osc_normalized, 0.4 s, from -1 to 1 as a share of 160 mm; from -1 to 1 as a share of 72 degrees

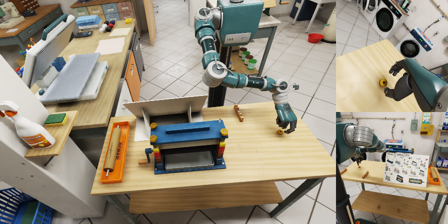R 487 213 880, 3 0 -100, 95 32 3, 43, tips 15 17 124, 24 76 125, 7 76 125, -10 40 66, -21 39 59. Base. Camera 1078 -307 1630, -70 -8 -71, -2 99 -10

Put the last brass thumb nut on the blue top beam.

[-0.007, 0.009, -0.104, 0.004, 0.001, 0.002, 0.10, 0.000, 0.000, 0.000, 0.000, 0.000, 0.000, 0.000, 0.000, 0.000, 0.000, 0.000, 0.000, 0.000, 0.000, 0.000, 0.000, 0.000, 0.000]
